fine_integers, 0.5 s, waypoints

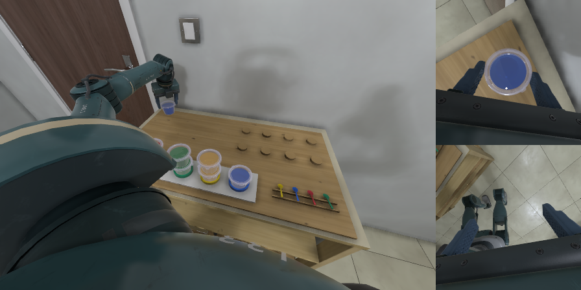R 282 -265 337, 0 0 -100, 0 -100 0, 110. L 410 738 88, 6 33 -94, 98 -21 -1, 76. Base. Head 45 43. Camera 88 59 466, 52 52 -68, 71 -71 0
28163,-26514,33716,31413,2,2,11000,41005,73755,8804,-22500,-18146,-3824,7643,0,0,0,7862,7515

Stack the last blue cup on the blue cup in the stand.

28149,-26512,33711,31415,3,10,11000,38746,55226,13611,-22503,-18157,-3807,7365,-8,4,4,7855,7514
